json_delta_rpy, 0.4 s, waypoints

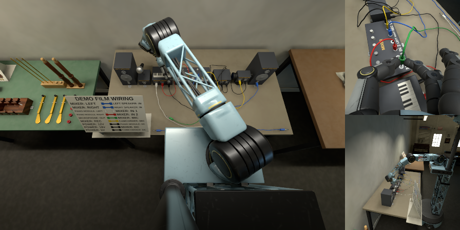R 729 178 144, -27 -71 -65, -94 35 0, 6, tips 0 -17 174, 30 94 177, 0 13 176, -30 95 176. Base. Head 0 69. Camera -3 204 1104, 36 0 -93, 0 -100 0

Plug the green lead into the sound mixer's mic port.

{"arm": {"position": {"x": 0.1, "y": 0.0, "z": -4.1}, "rotation": {"roll": 0.1, "pitch": -0.2, "yaw": 0.2}, "grip": 0.00, "thumb": {"thumb_x": 0.0, "thumb_y": 10.9, "thumb_z": -3.9}, "index": {"index_x": 0.0, "index_y": -3.7, "index_z": 1.2}, "middle": {"middle_x": 0.0, "middle_y": -15.8, "middle_z": -6.9}, "ring": {"ring_x": 0.0, "ring_y": -4.8, "ring_z": 1.4}}, "base": {"forward": -0.6, "left": 0.0, "turn_left": 0.0}, "head": {"pan": 0.0, "tilt": -0.1}}
